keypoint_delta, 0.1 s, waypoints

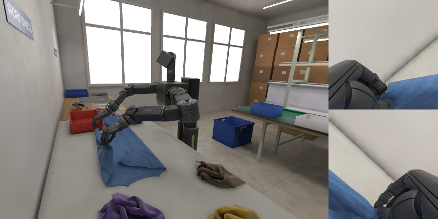R -514 442 1166, -22 97 -13, -84 -25 -48, 0, tips 10 41 101, 17 48 105, 1 49 106, -10 42 102, -23 43 92. L -281 368 741, -24 96 -15, 81 28 51, 0, tips 14 -37 102, 18 -50 105, 4 -47 105, -11 -43 102, -24 -45 92. Base. Camera 514, 1 24 97, 100 -3 0

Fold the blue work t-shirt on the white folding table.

R507501504497499498498498498t508527482i499479489m503488494r500500500l500500500 L512501508501500500501500500t500490496i500509497m499503499r500499500l500499500 B500500500
